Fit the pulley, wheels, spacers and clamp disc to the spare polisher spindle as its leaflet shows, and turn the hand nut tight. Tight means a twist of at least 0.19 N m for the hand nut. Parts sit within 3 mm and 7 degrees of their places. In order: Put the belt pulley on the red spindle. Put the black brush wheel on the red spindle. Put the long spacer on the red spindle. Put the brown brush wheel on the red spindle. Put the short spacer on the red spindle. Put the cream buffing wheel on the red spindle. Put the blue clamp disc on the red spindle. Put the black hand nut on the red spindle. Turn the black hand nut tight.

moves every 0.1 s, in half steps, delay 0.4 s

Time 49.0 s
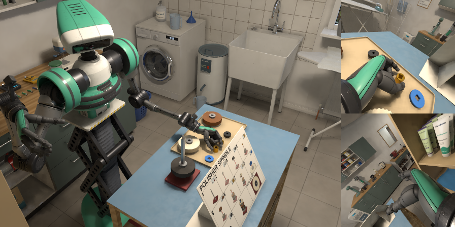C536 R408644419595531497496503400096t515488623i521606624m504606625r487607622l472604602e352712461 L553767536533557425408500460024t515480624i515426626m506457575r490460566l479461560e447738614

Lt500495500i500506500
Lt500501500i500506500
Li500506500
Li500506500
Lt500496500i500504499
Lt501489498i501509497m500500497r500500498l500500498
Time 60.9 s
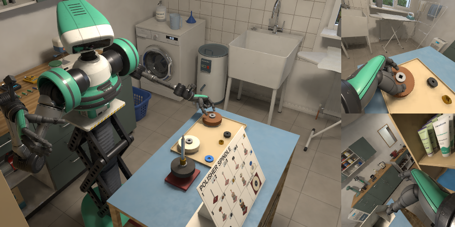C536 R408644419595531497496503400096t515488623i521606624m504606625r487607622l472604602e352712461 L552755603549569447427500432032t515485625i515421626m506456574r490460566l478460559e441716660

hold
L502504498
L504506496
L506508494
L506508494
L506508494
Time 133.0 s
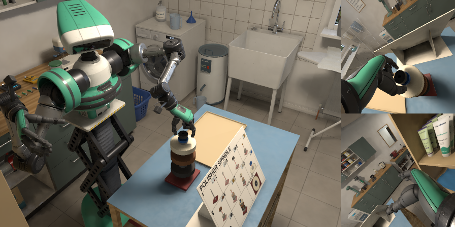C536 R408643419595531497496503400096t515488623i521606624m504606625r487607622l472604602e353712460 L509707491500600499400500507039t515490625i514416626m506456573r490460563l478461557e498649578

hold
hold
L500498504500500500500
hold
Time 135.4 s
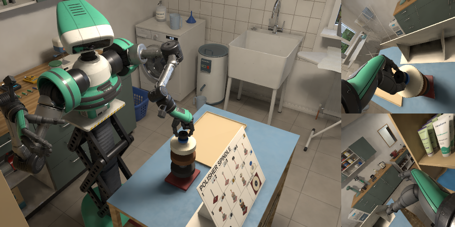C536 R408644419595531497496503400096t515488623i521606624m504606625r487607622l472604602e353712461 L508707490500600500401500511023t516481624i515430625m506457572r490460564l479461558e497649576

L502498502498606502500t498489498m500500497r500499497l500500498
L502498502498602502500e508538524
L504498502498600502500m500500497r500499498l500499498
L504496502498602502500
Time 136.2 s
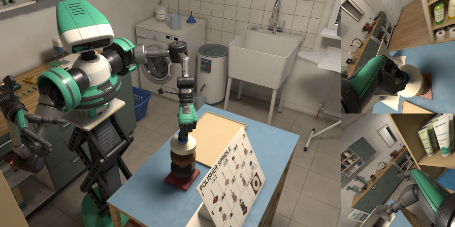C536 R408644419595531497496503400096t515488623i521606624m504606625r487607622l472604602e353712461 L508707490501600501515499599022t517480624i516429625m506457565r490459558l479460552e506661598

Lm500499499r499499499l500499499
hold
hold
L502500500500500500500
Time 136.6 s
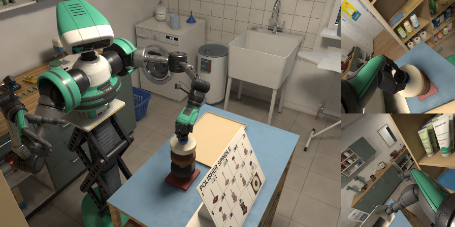C536 R408644419595531497496503400096t515488623i521606624m504606625r487607622l472604602e353712460 L508707490500600500560500580023t517480624i516429626m506456563r490458557l478459551e504668588

hold
hold
hold
L502498500502492502500t497492499i500511498
L504498500502478502500t499497499i500504499
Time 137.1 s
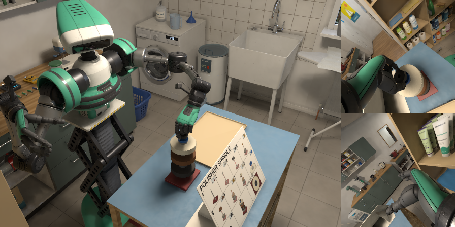C536 R408643419595531497496503400096t515488623i521606624m504606625r487607622l472604602e353712461 L508707491500600499560500580023t517480624i516429626m506455562r490458556l478458551e504668588

L504498500502444500500t501500500i500499500
L504500500502410500500t501501500i501498500
L502500502500394500500t501502500i500498500e507460556
Re500500500 L498500502498394500500t501502500i500498500
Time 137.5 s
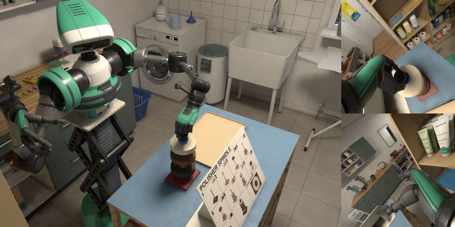C536 R408644419595531497496503400096t515488623i521606624m504606625r487607622l472604602e353712461 L508707490500600500555500583024t516480624i515429626m506455562r490458556l478458551e504668589

L498498500498396500500t500504500i500495500m500500501r500500501l500500501
L498506500500394500500t499503500i500495500m500501505r500500503l500501504
L500496498500390500500m500502507r500501503l501503504
L500498498500382500500i499499500m500502507r500502507l501501504
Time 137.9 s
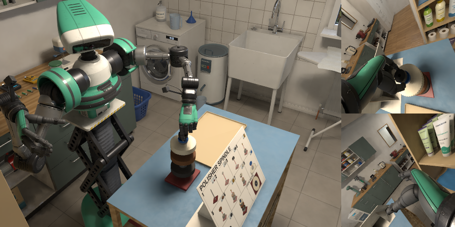C536 R408643419595531497496503400096t515488623i521606624m504606625r487607622l472604602e353712461 L509706491500600500494500600027t517482624i516426626m506455562r490458556l478458551e506661599

L500500498502376498500t499500500m500500506
L500500500502372498500m500500505r500500504l500500502e468482393
L500498500502372498500r500500502l500500502
L500498500502372500500r500500502e450500385
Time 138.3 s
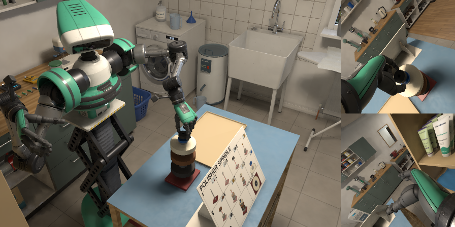C536 R408643419595531497496503400096t515488623i521606624m504606625r487607622l472604602e353712460 L508707491499600500428499569031t516485624i516421626m506457569r490459560l478461555e505656594

L496502500504378500500l500500502e440494389
L496502500504416500500
L498498500504462500500l501500501
hold
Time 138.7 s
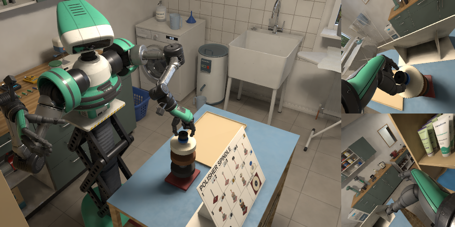C536 R408644419595531497496503400096t515488623i521606624m504606625r487607622l472604602e353712460 L509707490499600498401499490031t515485624i515421626m506457574r490460565l478460557e498655574

L500500504502498500500l501501501
hold
L498500500500500500500
L498500500500502500500t500495500i500505500
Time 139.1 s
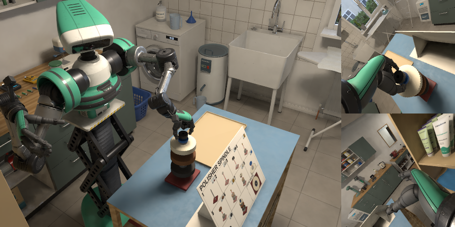C536 R408644419595531497496503400096t515488623i521606624m504606625r487607622l472604602e353712461 L508707490500600500411500454031t515485624i515421626m506457574r490460566l479460559e491654564

L498498500500504500500
L500498502500508500500i500506500
L500498502500510500500t500496500i500506500
L500500502500516500500t500496500i500506500
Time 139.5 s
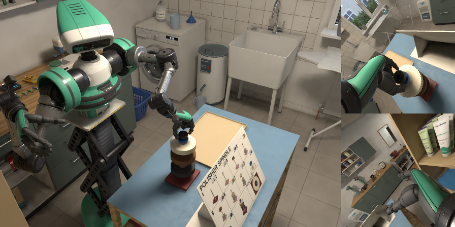C536 R408644419595531497496503400096t515488623i521606624m504606625r487607622l472604602e353712461 L508707490500600500411500454030t515484624i515422626m506457574r490460566l479461560e492654564

L500500502500524500500t500499500i500503499e512490522
L500500502498546500500t500495499i501507498m500500499r500500499l500500499
L500500500498580500500t499491498i501511497m500500497r500500497l500500497
L500498500500606500500t499489498i501512498l501500497e542488593
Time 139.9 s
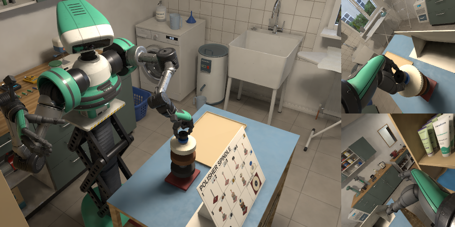C536 R408644419595531497496503400096t515488623i521606624m504606625r487607622l472604602e353712461 L508707491500600500409500459024t516480624i515427626m506457574r490460566l479461560e492654565

L500498502500618500500t500489498i502512498m500500497r500500497l501499497
L500498502500620500500m500500497r500500497l501499497e534504601
L500500502500620502500m500500497
L500498500500618502500m500500497r500500497l500500498
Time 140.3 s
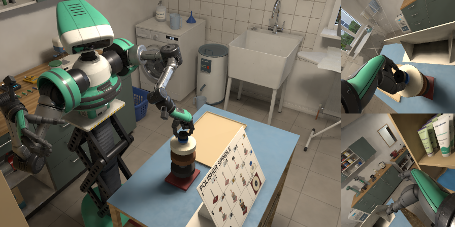C536 R408644419595531497496503400096t515488623i521606624m504606625r487607622l472604602e353712461 L508707491500600500400500508022t516480624i514429625m507457571r490460564l479461557e499652577

L500498502498612502500e515530562
Re500500500 L502498502498606502500t498489498m500500497r500499497l500500498
L502498502498602502500e506532516
L502500500498602502500
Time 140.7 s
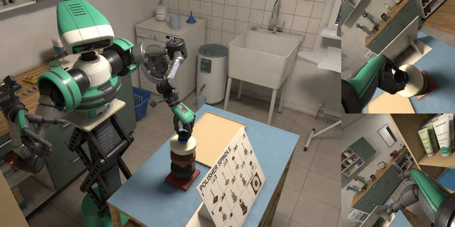C536 R408644419595531497496503400096t515488623i521606624m504606625r487607622l472604602e353712460 L508707491500600501438499578022t516480624i515429625m507457568r490460560l479460554e504654595

L502498500498602502500t499490498m500499498r500499498l500499499
L502498500500606502500
L502498500500610502500
L502498500500616502500i501513497m500499499r500499499l500499499e472512389
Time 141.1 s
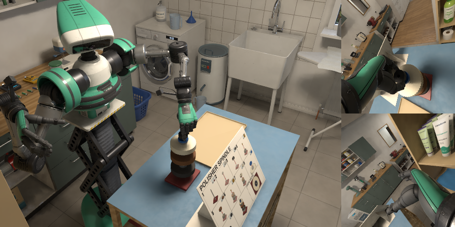C536 R408644419595531497496503400096t515488623i521606624m504606625r487607622l472604602e353712460 L508707491501600501504499600022t516479624i515428626m507457565r490459558l479460552e506661599

L502498500500596504500
L500496500500554502500
hold
hold
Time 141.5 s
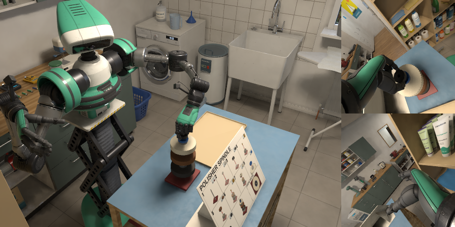C536 R408643419595531497496503400096t515488623i521606624m504606625r487607622l472604602e353712460 L508707491501600500563499577022t516479624i515428626m507456563r490458556l478459551e504667590

hold
L500500500500500500500
hold
hold
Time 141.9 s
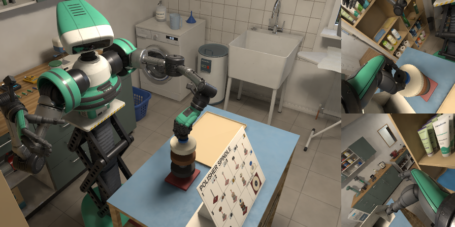C536 R408644419595531497496503400096t515488623i521606624m504606625r487607622l472604602e353712460 L508707491500600499585500552023t517479624i515428625m507455563r490458556l478458551e500667577

hold
L500500500500500500500t497490498
hold
hold
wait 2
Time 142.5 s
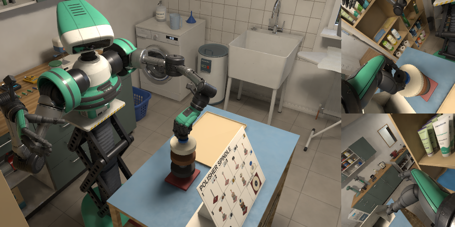C536 R408643419595531497496503400096t515488623i521606624m504606625r487607622l472604602e353712460 L508707491501600499586500552023t516479624i515428625m507455563r490458556l478458551e500667577

L502498500502492502500t499495499i501506499
L504498500502476502500t501500500i500499500
L504498500502438502500t500501500
L502500500500404500500t501502500i500499500e530494593
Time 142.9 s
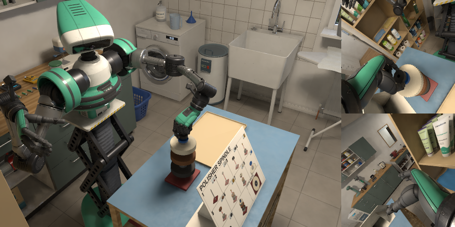C536 R408643419595531497496503400096t515488623i521606624m504606625r487607622l472604602e353712460 L508707491501600499586500552023t515479624i515428625m507455563r490458556l478458551e500667577

L500500504500388500500t500503500i500498500
L498500504498390500500t500504500i500497500
L498496500498396500500t500504500i500495500m500501505r500502503l500501501
L498498498498398500500i500496500m500502507r500502506l501502505e499448532
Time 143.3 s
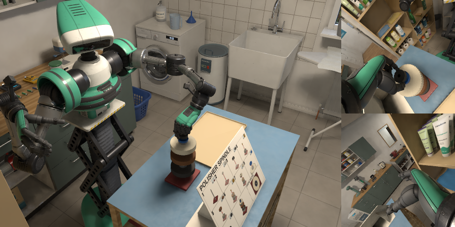C536 R408644418595531497496503400096t515488623i521606624m504606625r487607622l472604602e353712460 L508707490500600501568499573025t515480624i515426625m507455563r490458556l478458551e504667588

L498500498500398500500i500498500m500502508r500501505l500501504e496454506
L498500500500394500500m500500506r500500503l501501506e496478484
L498502500500388500500r500500502
L500496498498382498500m500499502r500500502l501501504
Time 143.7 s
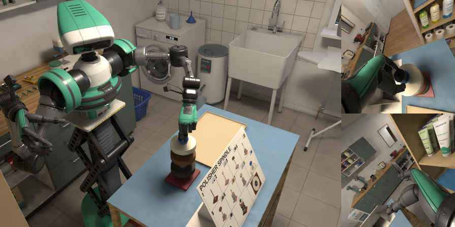C536 R408643419595531497496503400096t515488623i521606624m504606625r487607622l472604602e353712460 L509707491500600500501500600031t515485624i515422626m507456566r490459557l478459551e506660599

L500502500500378498500m500500502r500500502l500500502
L500500500502374500500r500500502e468476399
L500500500502374500500r500500502e456476387
L500498498504374500500
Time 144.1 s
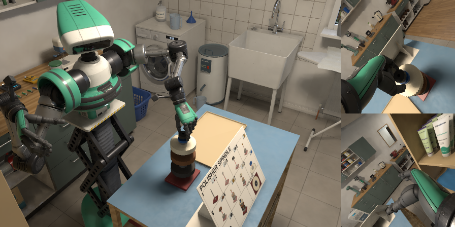C536 R408643419595531497496503400096t515488623i521606624m504606625r487607622l472604602e353712460 L508707491499600500434500575032t515485624i515421626m507456573r490459562l479461558e504656593

L496502500504380500500r500500502e444504395
L494500502504416500500
hold
L498500504502492500500
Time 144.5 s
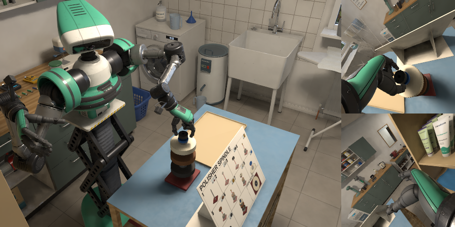C536 R408643419595531497496503400096t515488623i521606624m504606625r487607622l472604602e353712460 L508707491499600498401499511032t515485624i515421626m507457574r490459565l479461559e500652579

hold
hold
L500500500500504500500t500495501i500505500
L500500498502506502500
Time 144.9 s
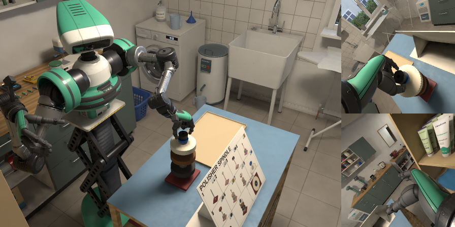C536 R408644418595531497496503400096t515488623i521606624m504606625r487607622l472604602e353712461 L508707491500600500411500454032t515485624i515421626m507457574r490459566l479461559e492653565

L502498500502510502500t500495500i500505500
L500498500500512500500t500495500i500506500
L502498502498520500500t500500499i500506500
L502500502500534500500t499499500i500502500
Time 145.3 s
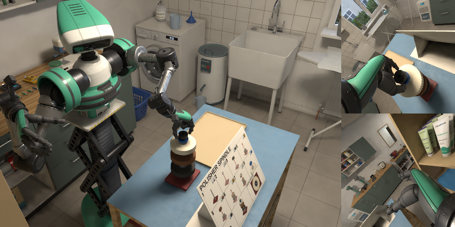C536 R408643419595531497496503400096t515488623i521606624m504606625r487607622l472604602e353712461 L508707491500600500411500454031t515485624i515422626m507457574r490459566l479461559e492653565

L502500502500566500500t500495499i501505499m500500499r500500499e529484557
L500500500500598500500t499488498i501508498m500500497r500500497l500500497
L500498502500616500500t500486498i501510498l501500497
L500498502498620502500m500500497r500500497e538502603
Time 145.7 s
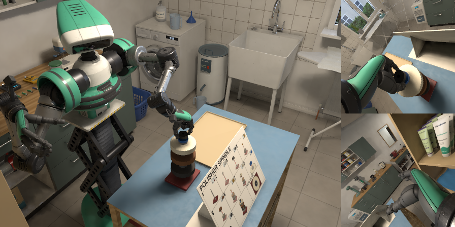C536 R408644419595531497496503400096t515488623i521606624m504606625r487607622l472604602e353712460 L508707491500600500406500465025t516482625i515428626m507457574r490459566l479461559e494653568

L502498502498620502500i501511498m500500497r500500497l501499498
L502498502498620502500m500500497l500500498
L502498502498614500500m500500497r499500497l500500498e517526568
L502498502498608500500m500500497r499500497l500500498
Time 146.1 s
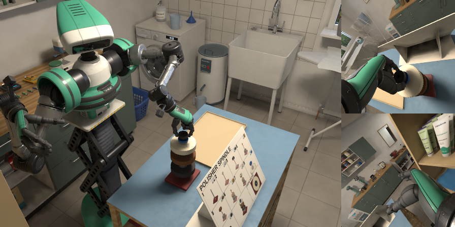C536 R408644419595531497496503400096t515488623i521606624m504606625r487607622l472604602e353712460 L508707491500600501405500530022t516480624i515429625m507456572r491460564l479461557e501651585

L504498502498604502500
L504498502498602502500t498489497i502512497m500500497r500499497l500499498
L504498502498602502500
L504498502498606502500
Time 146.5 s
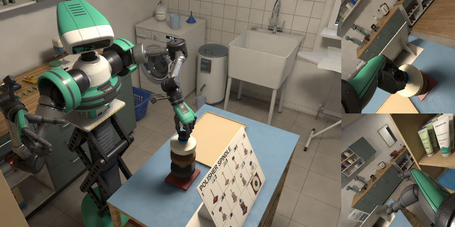C536 R408644419595531497496503400096t515488623i521606624m504606625r487607622l472604602e353712460 L508707491500600501447499585022t517479625i515429625m507456568r490460561l479460555e505655597

L504496500500610502500t497490498m500499498r500499499l500499499
L504496500500616502500e476516398
L502496500500608502500
L500496500498570502500t496491498r500499499
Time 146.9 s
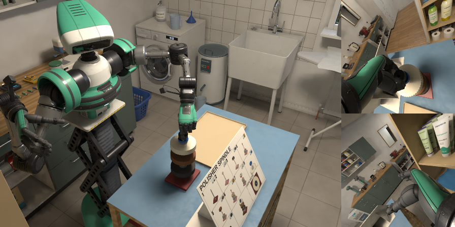C536 R408643419595531497496503400096t515488623i521606624m504606625r487607622l472604602e353712460 L508707491501600501523499597022t517478624i515428625m507456565r490459557l478459552e506665595

L500496500500530502500
L502496500500506502500
hold
L500500500500500500500
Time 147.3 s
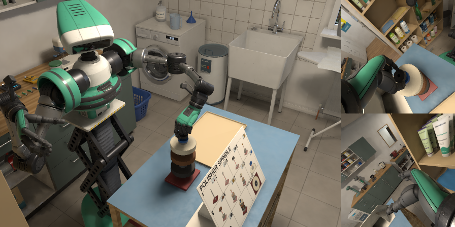C536 R408644419595531497496503400096t515488623i521606624m504606625r487607622l472604602e353712460 L508707491500600500582500557022t517478624i515427625m507455563r490458557l478458551e501667578

hold
hold
hold
hold
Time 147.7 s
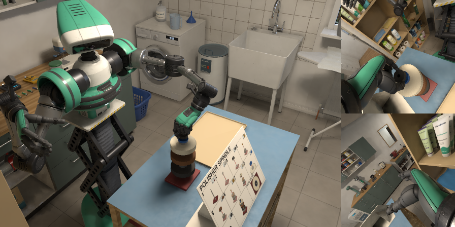C536 R408643419595531497496503400096t515488623i521606624m504606625r487607622l472604602e353712460 L508707491500600500585500552022t515478624i515427625m507455563r490457556l478458551e500667577

L500500500
Lt499490498i501513497
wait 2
L502498500500492500500t500493499i501509499
L504496498500478500500t500498500i500502500
L504498498500438500500t500501500i500499500
L504498500500402500500t500501500i500499500e530494597
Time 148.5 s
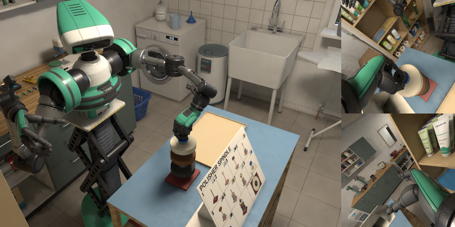C536 R408643419595531497496503400096t515488623i521606624m504606625r487607622l472604602e353712460 L508708491500600500585500552022t515478624i515428625m507455563r490457556l478458551e500667577

L502500504500388500500t500502500i500498500
L498498504498390500500t500502500i500498500
L496500502498394500500t500505500i500496500m500501503r500501502l500501501
L498498500498398500500i500496500m500500506r500503503l500500503e501452532
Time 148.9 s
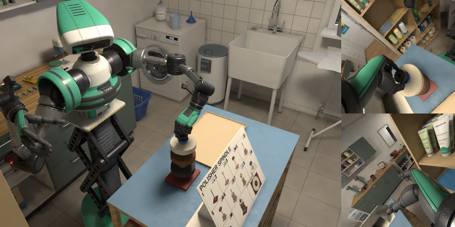C536 R408644419595531497496503400096t515488623i521606624m504606625r487607622l472604602e353712460 L509707490501600501561499580025t514480624i515426625m507455563r490457556l478458551e504667587

L498500498500398500500i500498500m500500506r500502506l500501504
L500498498500394500500m500500506r500501504e496476484
L500502500500388500500m499501505r500500503l501503504
L500500500500382500500r500500502l501502503
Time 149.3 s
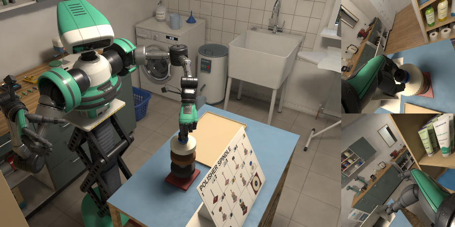C536 R408643419595531497496503400096t515488623i521606624m504606625r487607622l472604602e353712461 L508707491500600501492499600030t514484624i515422626m507456566r490459558l478459552e506660600

L500498498500378498500m500500502r500500502l501501503e478474414
L498498498502374498500m500500501r500500502
L498500500502374498500m500500501r500500502e456478387
L498500500504374500500r500500502l500500501
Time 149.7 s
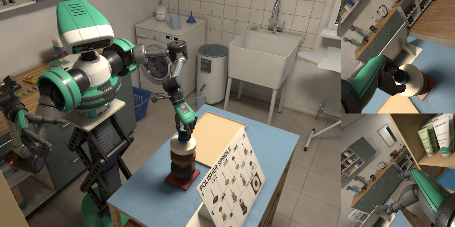C536 R408643419595531497496503400096t515488623i521606624m504606625r487607622l472604602e353712460 L508707491499600500427499568032t514485624i515421626m506457573r490460563l479461557e504656593

L500500500504380500500e444504395
L496500502504416500500
hold
L498500504502492500500
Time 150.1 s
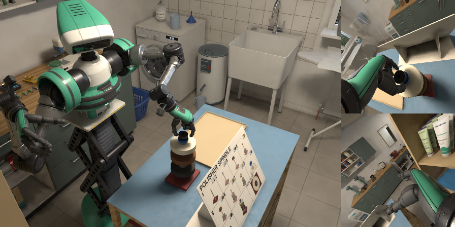C536 R408644419595531497496503400096t515488623i521606624m504606625r487607622l472604602e353712460 L509707491500600499401500489032t514485624i515421626m506457574r490460565l479461559e497653574

hold
hold
hold
L498500498500502500500t500498500i500502500
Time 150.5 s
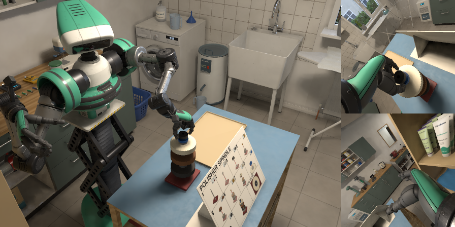C536 R408644419595531497496503400096t515488623i521606624m504606625r487607622l472604602e353712460 L508707491500600500411500454032t514485624i515421626m506457574r490460566l479461560e492654564

L500500498500506500500t500495500i500505500
L500500500498510500500i500505500
L500500500498514500500t500496500i500505500e506490510
L498500500500522500500t500501500i500506500
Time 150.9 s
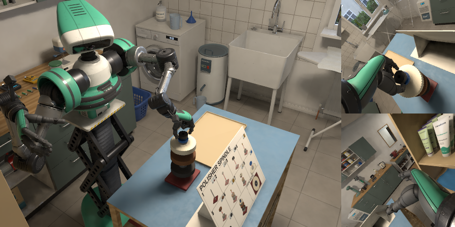C536 R408644419595531497496503400096t515488623i521606624m504606625r487607622l472604602e353712460 L508707491500600500411500454031t514485624i515422626m506457574r490460566l479461560e492654564

L500498500500534500500i500506500
L502500500500566502500t500498500i500503499
L500498500500598502500t501493499i501507498m500500499r500500499l500499499e541488583
L500498502500616500500t501488499i501510498m500500497r500500497l501500497
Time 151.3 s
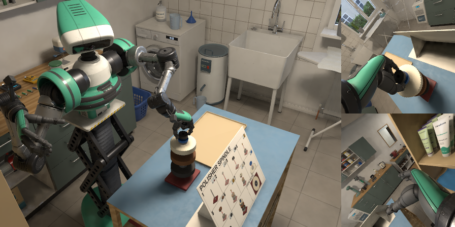C536 R408643419595531497496503400096t515488623i521606624m504606625r487607622l472604602e353712460 L508707491500600500408500461025t515481624i515426626m506457574r490460566l479461560e493653566

L500498502498618500500t500489498i501511498e538504603
L500498502498620500500m500500497r500500497l501500497
L500498502498620500500t499488498i502512498m500500497r500500497l501500497e524522590
L502498502498614500500m500500497r500500497
